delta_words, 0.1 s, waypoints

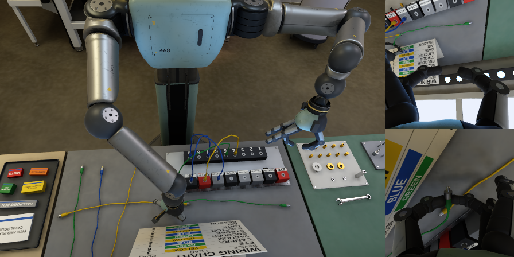R -33 1009 266, -3 100 3, -75 -5 66, 5, tips 0 -15 127, 23 83 143, 0 8 130, -23 78 145. L 391 678 398, -9 94 -33, 97 0 -25, 25, tips 0 22 129, 23 -102 129, 0 -20 130, -23 -103 129. Base. Camera 1049, 4 83 56, 100 -5 0

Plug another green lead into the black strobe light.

R left 45 close 5t500516490i500495502m500475481r500499500 L left 1 open 1t500500500i500499500m500499500r500500500 B499500500
